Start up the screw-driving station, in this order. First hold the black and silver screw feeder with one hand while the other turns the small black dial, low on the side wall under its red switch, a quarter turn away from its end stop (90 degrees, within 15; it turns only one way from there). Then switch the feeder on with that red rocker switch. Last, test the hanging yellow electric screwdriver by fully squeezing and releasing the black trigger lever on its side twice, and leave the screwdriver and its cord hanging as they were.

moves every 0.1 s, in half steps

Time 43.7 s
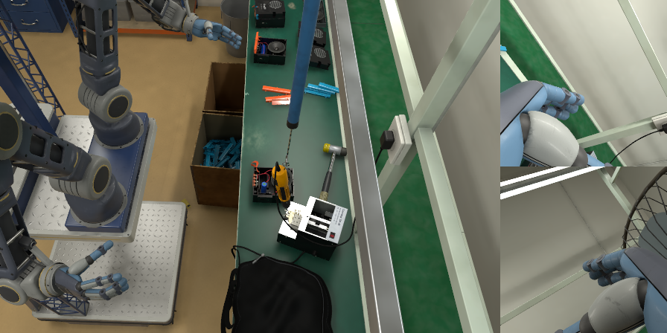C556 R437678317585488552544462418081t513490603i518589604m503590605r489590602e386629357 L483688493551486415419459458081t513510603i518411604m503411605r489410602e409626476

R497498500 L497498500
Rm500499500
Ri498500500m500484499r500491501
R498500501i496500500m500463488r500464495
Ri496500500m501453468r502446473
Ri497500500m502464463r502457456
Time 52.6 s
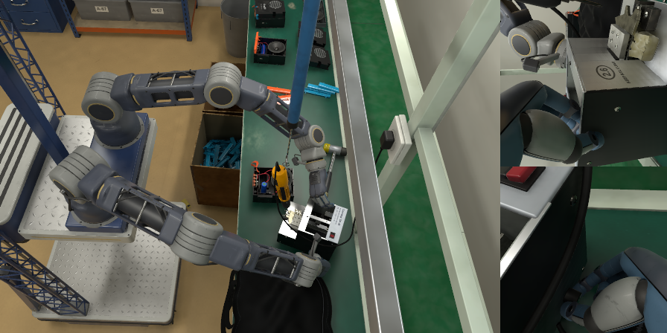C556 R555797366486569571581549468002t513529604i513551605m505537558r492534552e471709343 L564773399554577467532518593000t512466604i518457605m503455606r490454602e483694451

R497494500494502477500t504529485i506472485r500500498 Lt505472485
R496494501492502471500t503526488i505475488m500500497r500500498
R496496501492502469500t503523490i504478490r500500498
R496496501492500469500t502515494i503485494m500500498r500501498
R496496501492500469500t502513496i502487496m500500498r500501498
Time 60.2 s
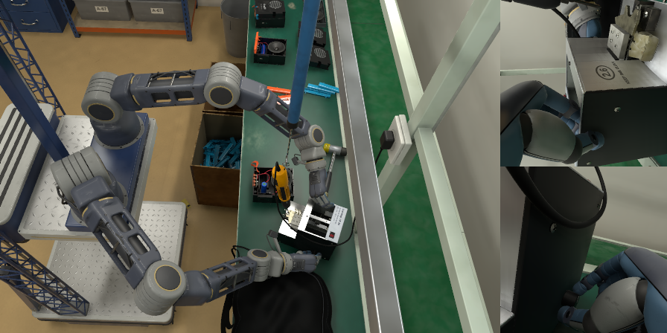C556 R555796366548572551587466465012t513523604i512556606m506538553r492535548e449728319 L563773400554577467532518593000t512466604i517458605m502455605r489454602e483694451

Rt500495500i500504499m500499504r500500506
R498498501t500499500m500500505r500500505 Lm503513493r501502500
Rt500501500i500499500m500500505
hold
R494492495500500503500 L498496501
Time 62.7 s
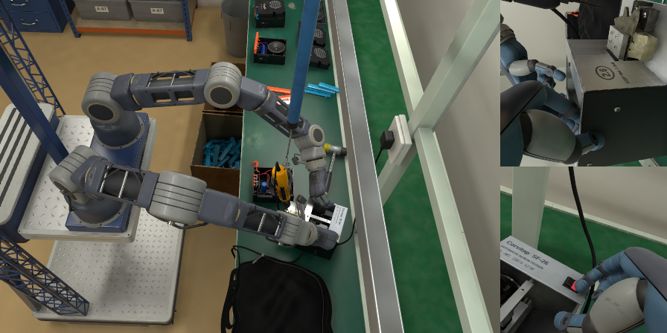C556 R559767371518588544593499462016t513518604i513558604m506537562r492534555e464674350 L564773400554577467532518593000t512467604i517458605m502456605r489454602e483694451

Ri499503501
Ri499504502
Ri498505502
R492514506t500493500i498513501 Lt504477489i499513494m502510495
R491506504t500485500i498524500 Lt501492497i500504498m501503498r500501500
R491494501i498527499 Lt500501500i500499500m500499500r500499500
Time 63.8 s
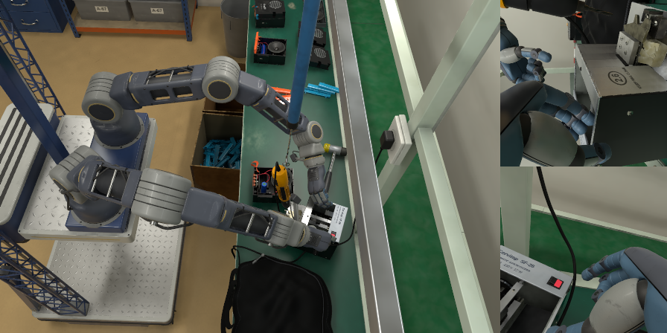C556 R552757366522585548590502456040t513504604i513577605m506537562r492534555e458667346 L562769401554577467532518593025t512481604i517443605m501442605r489444602e482690452

R423472464516530496500 L481468521500500503500t500502500
R412472470515536494500 L480464537500498503500m502499500
R407472481515538494500 L480466551498498504500
R410472501511540492500 L483474569496496505500
R412474521509542491500 L486482584497496507500e491480536
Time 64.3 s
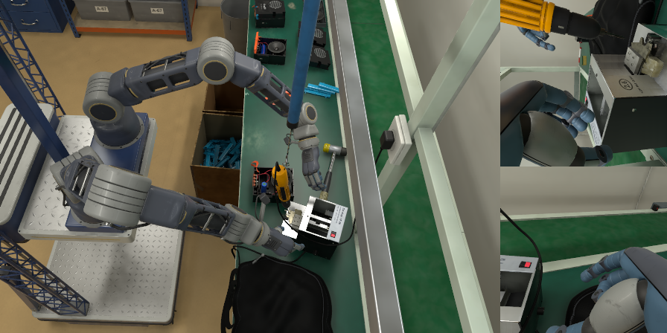C556 R529750361545577546569504428039t513504604i513575605m506537562r492534555e441654340 L557761415552579467529521594028t512481604i517440605m503440605r490440602e479680459

R419472541506544491500 L489484594497496507500
R425472554501544492500e497456561 L487484595499494508500
R437470567501544492500e510464572 L488482600500492510500
R448468575500546490500e520472579 L489482597498492511500
R461464580501544487500 L486482594498492511500
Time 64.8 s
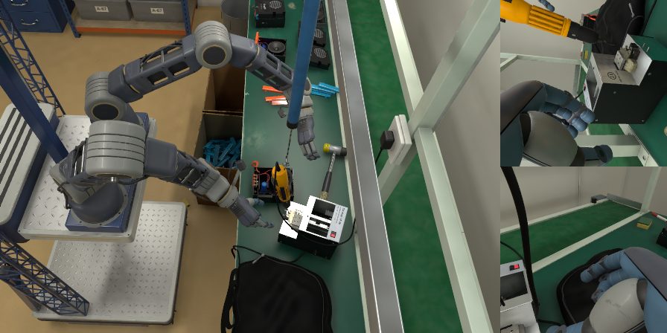C556 R513742377567570524533501406039t513504604i513575605m506537562r492534555e440643357 L554757441547583468521525595028t512481604i517440605m503440605r490440602e476676471

R476462579501542487500 L486480587501492512500
R496464570502534489500 L483480576503490510500
R511468556503528490500 L481482563503490510500
R518472542501520492500 L478482545503488510500
R518478529501514494500 L478486528503490508500
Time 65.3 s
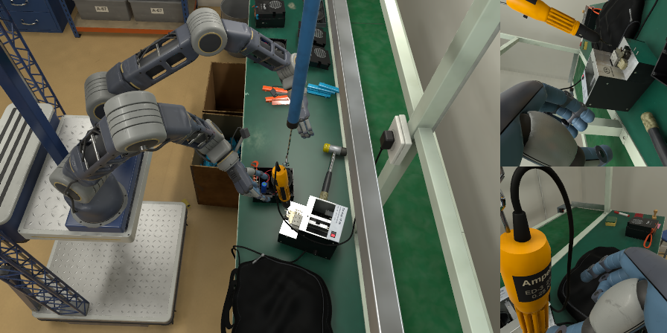C556 R514733392577563506507501400039t513504604i513575605m506537562r492534555e446642373 L549753458541587474509524597028t512481604i517440605m503440605r490440602e471671478

R511488515 L486490515502494503500
R502496503500502497500 L494496505
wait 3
R497498500 L497498500
hold
R499498498 L499498498
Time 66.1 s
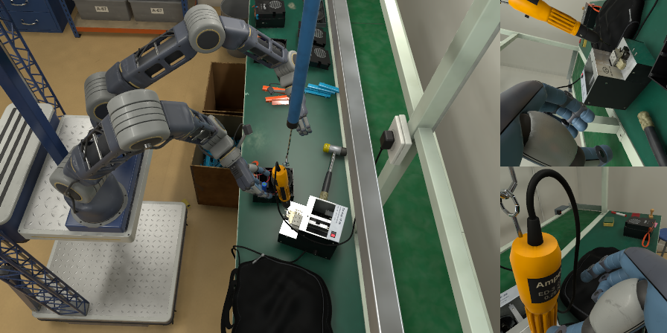C556 R515732393578562504505501400039t513504604i513575605m506537562r492534555e447643374 L547752459541588475507524597028t512481604i517440605m503440605r490440602e470669478

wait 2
R497498500 L497498500
hold
R504504499500502500500
R518514502503508500500
R528520505503510500500
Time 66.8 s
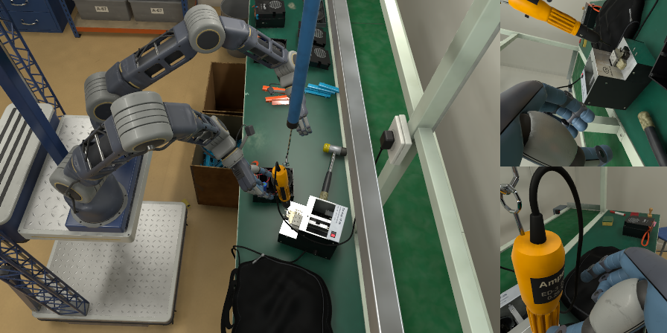C556 R517734393578562503502502400039t513504604i513575605m506537562r492534555e450645374 L547753459541588475507524597028t512481604i517440605m503440605r490440602e470669478

R531522502502508499500e539536496
R528522502502504499500
R523518501
R517514500
R516512498
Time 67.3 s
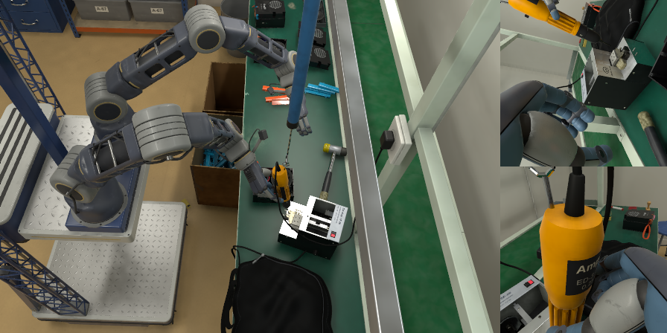C556 R524740393578562501499503400039t513504604i513575605m506537562r492534555e457652374 L547753459541588475507524597028t512481604i517440605m503440605r490440602e470669478

R512508499
hold
hold
hold
hold
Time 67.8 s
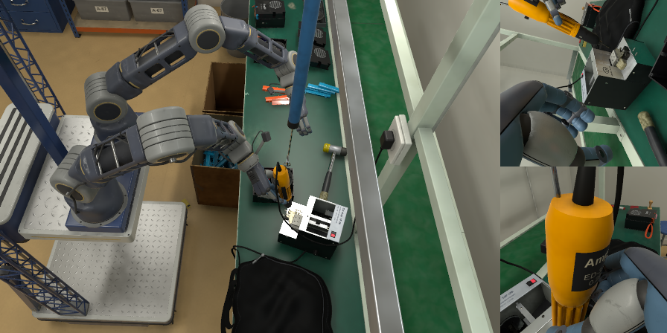C556 R526741393578562501499503400039t513504604i513575605m506537562r492534555e459653374 L547753459541588475507524597028t512481604i517440605m503440605r490440602e470669478

hold
Rt500504500i500493500
hold
Rt500504500i500494500
Rt500503500i500495500
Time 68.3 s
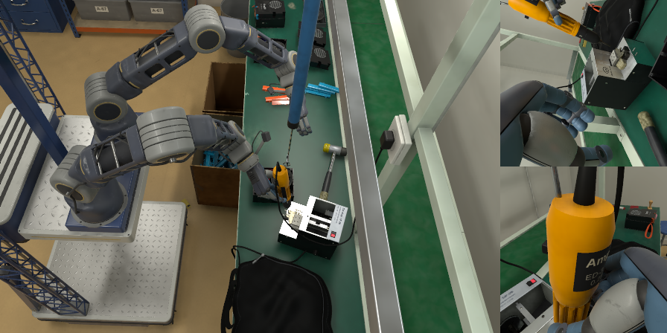C556 R526741393578562501499503400032t512508604i513569605m506537562r492534555e459653374 L547753459541588475507524597028t512481604i517440605m503440605r490440602e470669478

Rt500503500i500495500
Rt500504500i500495500
Rt500504500i500495500
Rt501506500i501495500
Rt502518498i502483497m500500498r500500498
Rt502530493i503472492m500500497
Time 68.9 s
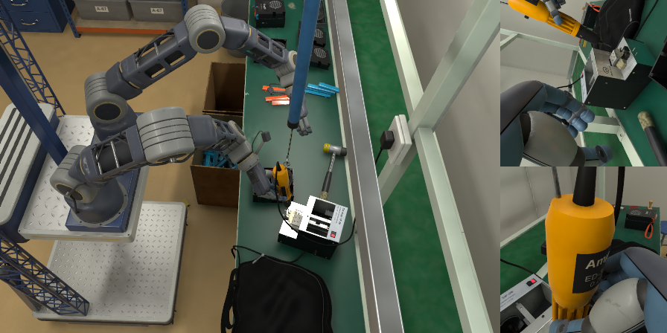C556 R526741393578562501499503400026t513511605i513563605m506537562r492534555e459653374 L547753459541588475507524597028t512481604i517440605m503440605r490440602e470669478

Rt503532491i504470489r500500498
Rt503533489i505469488m500500497r500500498
Ri502468487m500500497r500500498
Ri498469487r500500498
Rm500500497r500500498
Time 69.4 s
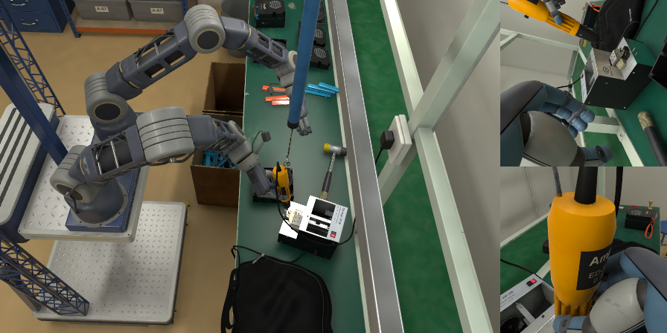C556 R526741393579562501499503400021t512515604i513561605m506537557r492534551e458653374 L547753459541588475507524597028t512481604i517440605m503440605r490440602e470669478

R498500501
Rt503532489m500500498r500500498
Rt501517497i503483496r500500499
Rt499500500i500499500m500500501r500500501
Rt500498500i500502500
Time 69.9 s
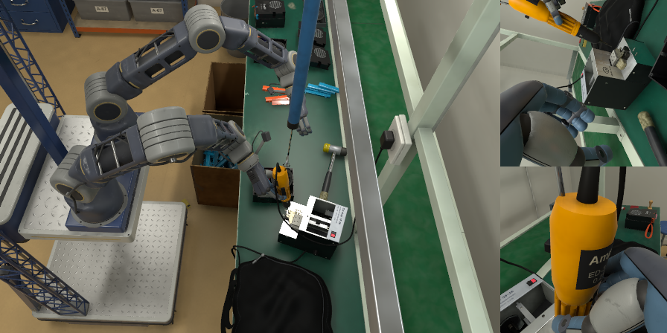C556 R526741393579562501499503400024t512513605i512562605m506537555r492534550e459653374 L547753459541588475507524597028t512481604i517440605m503440605r490440602e470669478

Rt500497500i500503500
Rt500495499i500506499m500500502r500500502
Ri501506500m500500504r500500503
Rt501498500m500500505r500500503
Rt501501500i501501500r500500503
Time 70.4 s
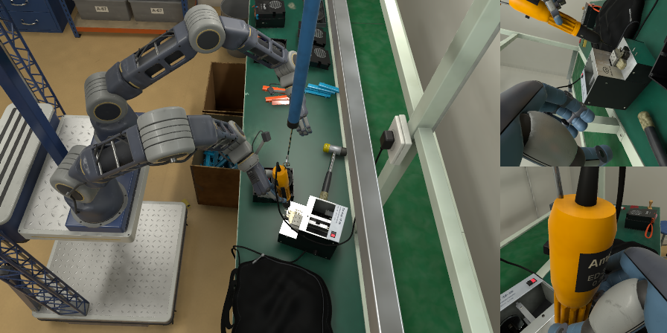C556 R526741393578562501499503400034t512507604i512571605m506537559r492534553e459653374 L547753459541588475507524597028t512481604i517440605m503440605r490440602e470669478

Ri500499500m500500503
hold
Rt500501500
hold
hold
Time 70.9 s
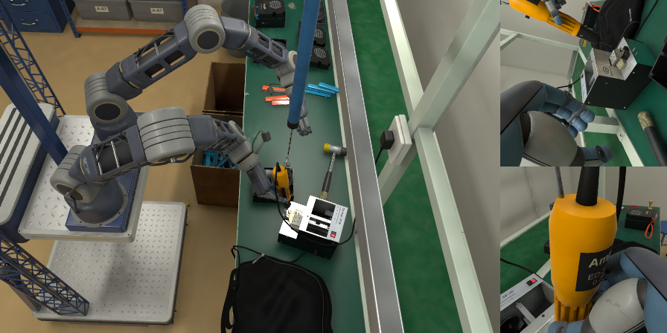C556 R526741393578562501499503400032t513509604i512570605m506536562r492534555e459653374 L547753459541588475507524597028t512481604i517440605m503440605r490440602e470669478

Rt500506500i500495500
hold
Ri500495500
Rt499500500i500499500
Rt500512499i501487499m500500499r500500499
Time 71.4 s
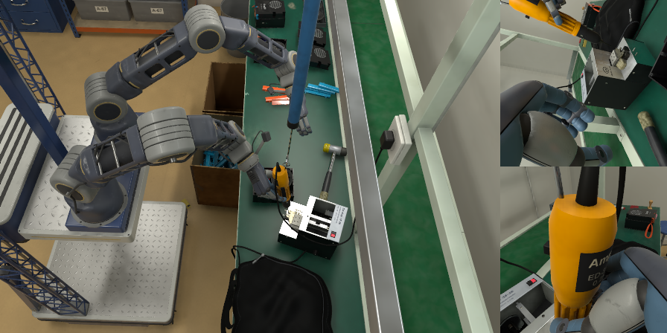C556 R526741393578562501499503400027t513512604i512566605m506536562r492534555e459653374 L547753459541588475507524597028t512481604i517440605m503440605r490440602e470669478

Rt502524495i503476494m500500497r500500497
Rt503533490i504469489
Ri504471490m500500497
Rt503533489i505470489m500500497r500500498
Rr500500498
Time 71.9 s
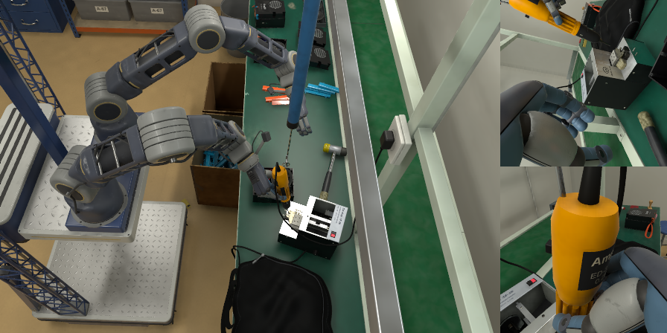C556 R526741393578562501499503400020t513516604i514562605m506537557r492534551e459653374 L547753459541588475507524597028t512481604i517440605m503440605r490440602e470669478

Rt503532489m500500497r500500498
Rr500500498
hold
Rm500500498r500501498
Rt503530490i503471489
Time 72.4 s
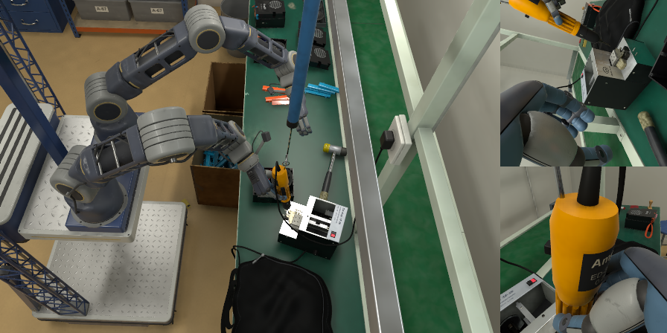C556 R526741393578562501499503400020t513517604i514562605m506537555r492535548e459653374 L547753459541588475507524597028t512481604i517440605m503440605r490440602e470669478

Rt501515497i501485497m500500499
Rt500499500i500501500m500500501r500499501
Rt500498500i500502500
Rt500497500i500503500
Rt500490499i500509500m500500503r500500502
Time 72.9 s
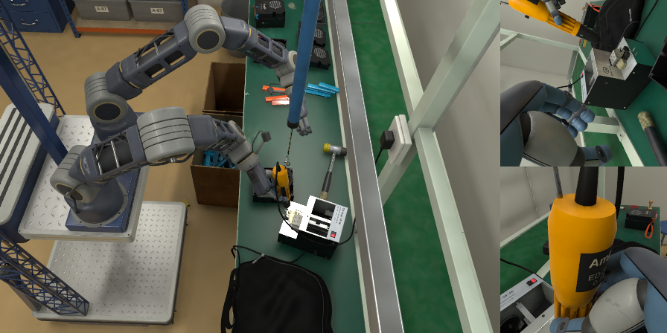C556 R526741393579562501499503400028t513511605i514567605m506537555r492534549e459653374 L547753459541588475507524597028t512481604i517440605m503440605r490440602e470669478

Rt500483499i500517499m500500505r500500504
Rt500486500i499514500m500500505r500500505
Rt500494500i499505500m500500504r500500504
hold
Rt500502500m500500502
Rr500500501
hold
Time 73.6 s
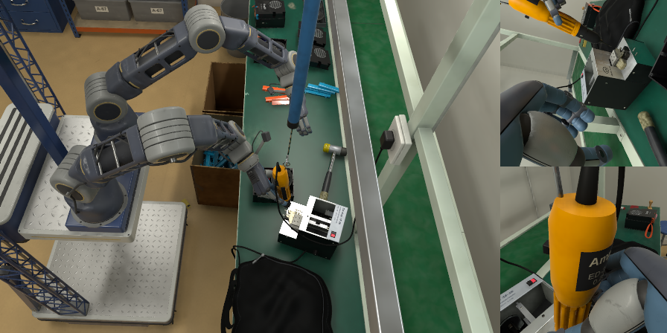C556 R526741393578562501499503400047t513499604i513580606m506536562r492534555e459653374 L547753459541588475507524597028t512481604i517440605m503440605r490440602e470669478

hold
hold
R494494499
R489490498
R484488499
R483486500
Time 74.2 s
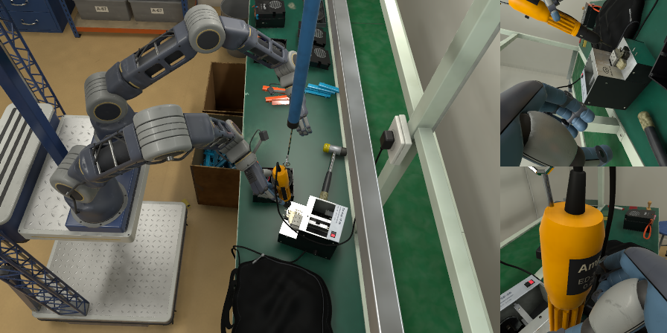C556 R524739393579562501499503400047t513499604i513580606m506536562r492534555e457652374 L547753459541588475507524597028t512481604i517440605m503440605r490440602e470669478

R477482502
R470476502
R460468499
R450460499
R446456500e448458503
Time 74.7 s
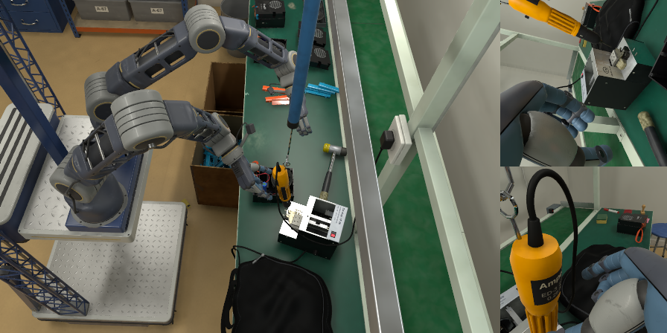C556 R514731393579562501499503400047t513499604i513580606m506536562r492534555e449644375 L547753459541588475507524597028t512481604i517440605m503440605r490440602e470669478

R443454499e442458505
R448458500
R458466500
R473480500
hold
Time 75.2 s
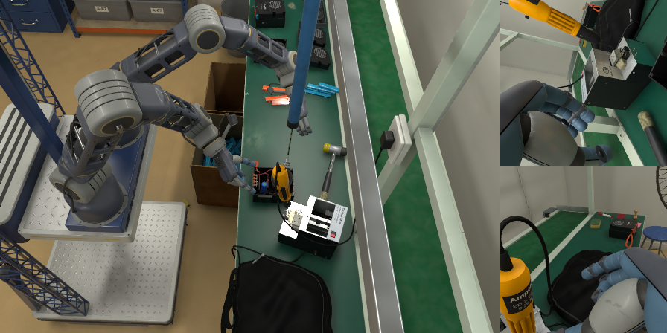C556 R504723393579562501499503400047t513499604i513580606m506536562r492534555e435634377 L547753459541588475507524597028t512481604i517440605m503440605r490440602e470669478

R497496500
hold
hold
hold
hold
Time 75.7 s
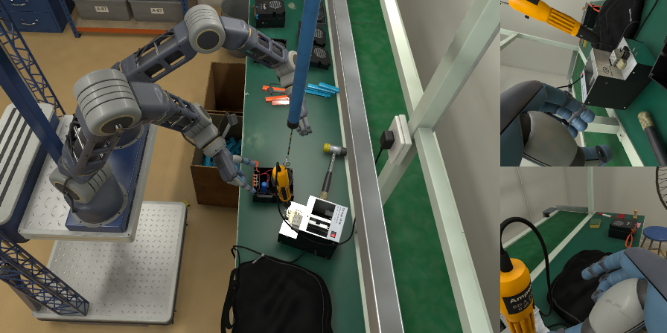C556 R504723393578562501499503400047t513499604i513580606m506536562r492534555e434634377 L547753459541588475507524597028t512481604i517440605m503440605r490440602e470669478

hold
hold
hold
hold
hold
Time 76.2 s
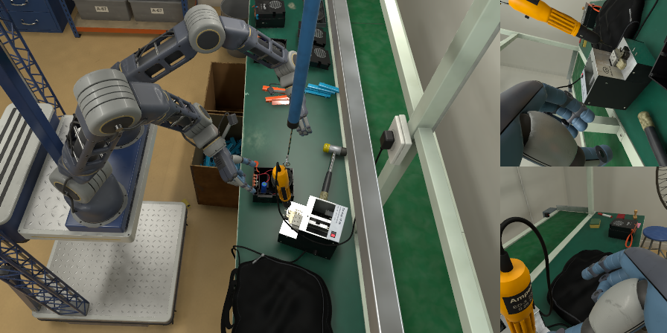C556 R504723393578562501499503400047t513499604i513580606m506536562r492534555e434634377 L547753459541588475507524597028t512481604i517440605m503440605r490440602e470669478

done
